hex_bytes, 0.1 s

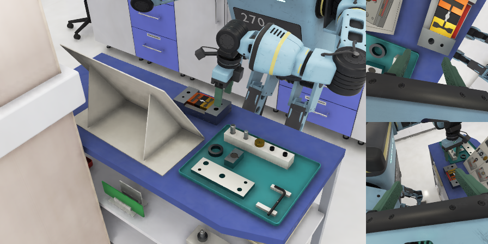R -30 490 1350, 62 46 -64, -71 -3 -71, 110. L 78 736 1020, -11 99 6, 48 0 88, 65. Base. Camera 839, -4 63 77, 100 6 0

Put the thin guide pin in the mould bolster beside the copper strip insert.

8008008008008008000007627A57D68479326EFC6E800800800
